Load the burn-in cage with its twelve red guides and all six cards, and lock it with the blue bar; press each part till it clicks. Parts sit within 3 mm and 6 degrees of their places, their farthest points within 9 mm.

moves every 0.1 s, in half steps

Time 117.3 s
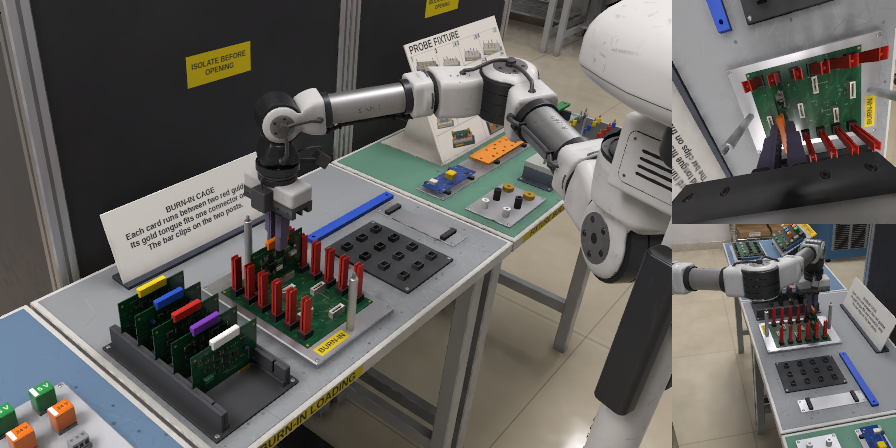C531 R482655490499600501576501435008e572588507

R500542500
hold
hold
hold
hold
R500526500
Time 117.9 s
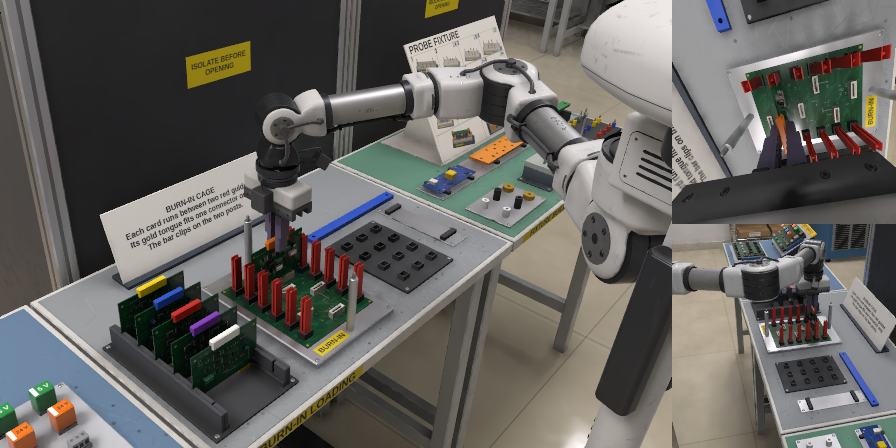C531 R482655490499600501576502435008e571588507

R500512500
R500504500
R501496499
R501494499
hold
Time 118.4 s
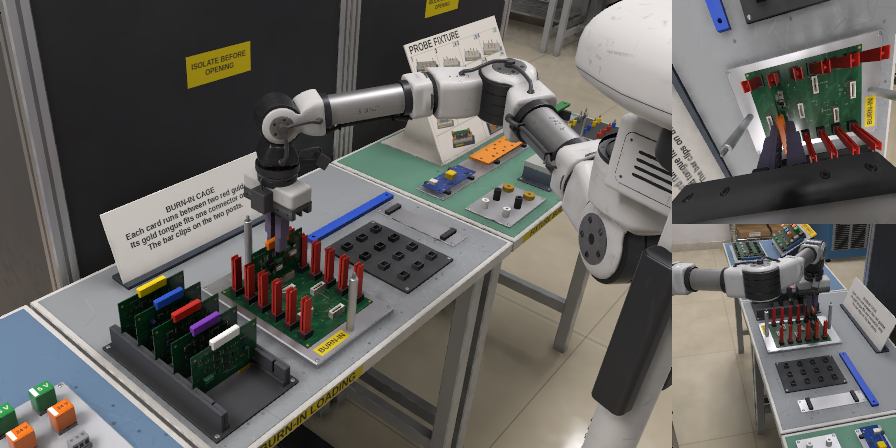C531 R482655490499600501576501435008e572588507

hold
R500494500500500500515
hold
hold
hold
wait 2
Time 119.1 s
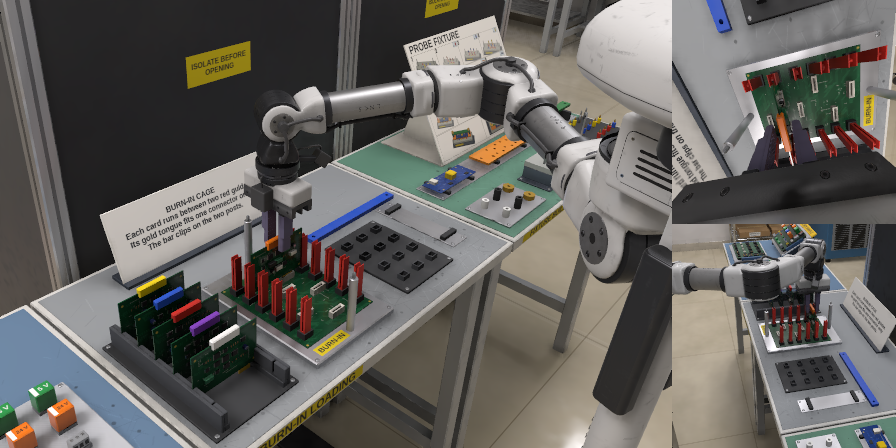C531 R482654490499600501576501435023e572587507

R500492500
R500470500
R498452486
R493448460
R485462427
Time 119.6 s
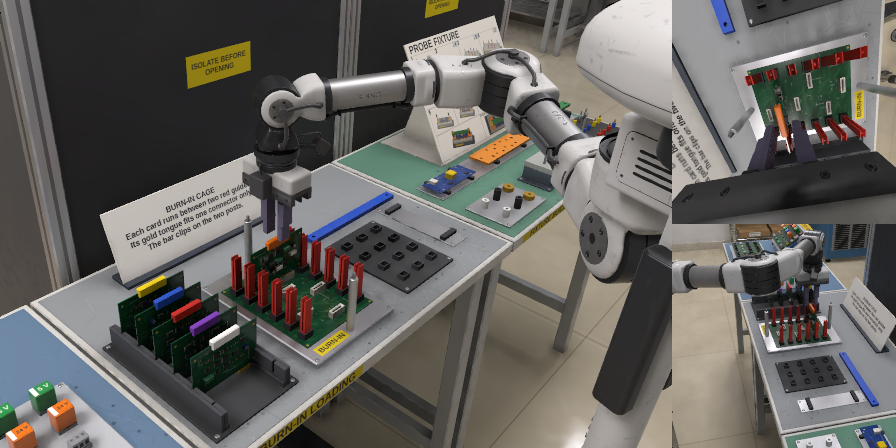C531 R482647487499600501576501435023e571583506

R477478404
R475494390
R474502386
R474506383
R473506384
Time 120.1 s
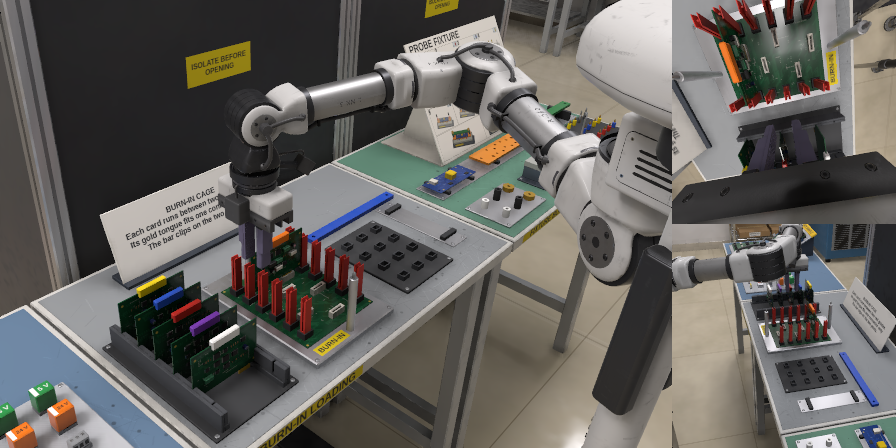C531 R476644461499600501576501435023e558581501

R474506386
R474508386
R478512396
R480516416500498500500
R487518444e463518477
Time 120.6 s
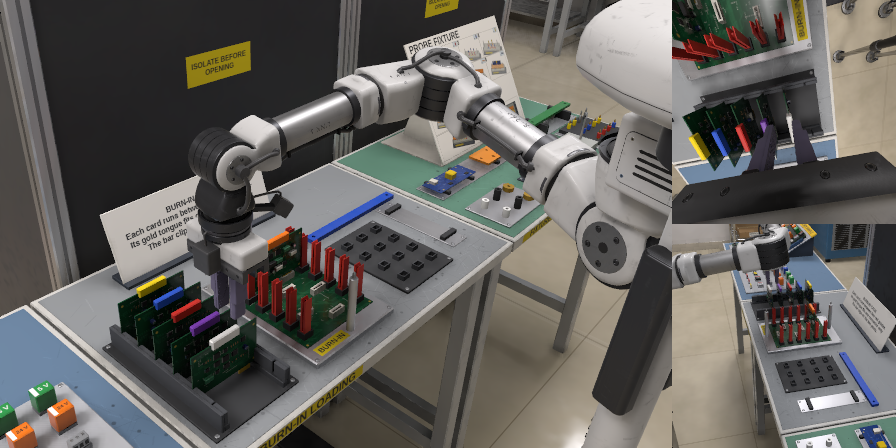C531 R470647434500600501577501436023e541581491

R493518474e485516492
R499514496
R501510501
hold
R500502500
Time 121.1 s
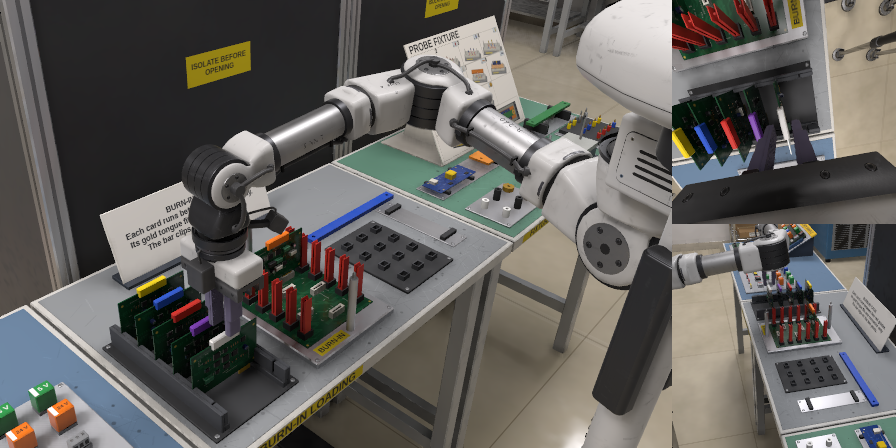C531 R470650431500600501577501436023e539583490

hold
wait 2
R500516500
R500532500
R500538500500500503500
R499530501
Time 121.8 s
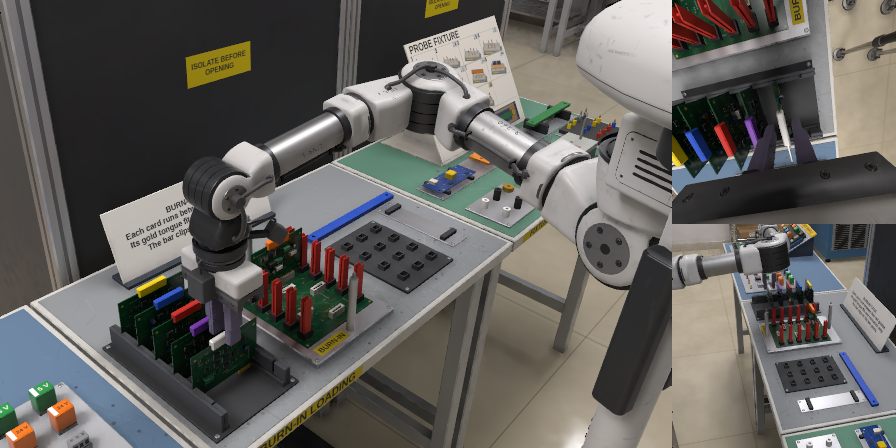C531 R470655431499600501577501436023e538585490

R500518500
R500508500
hold
R500500500500500500477
hold
hold
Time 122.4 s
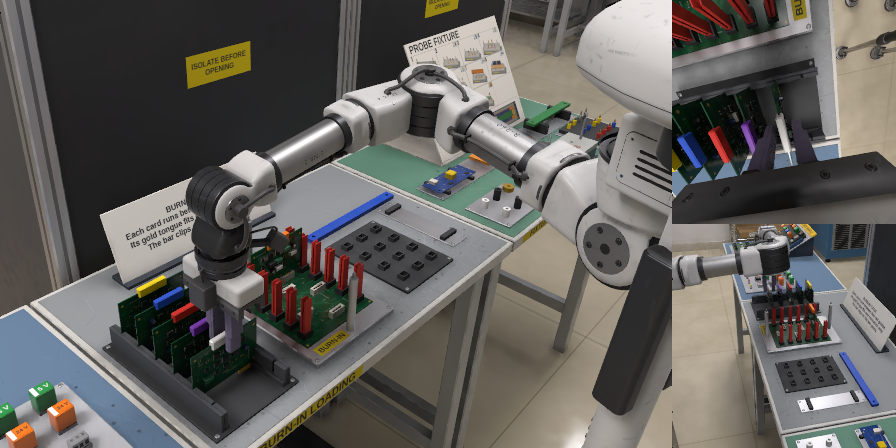C531 R470657431498600501577502436023e538587490

hold
hold
hold
R500496500
R500480500
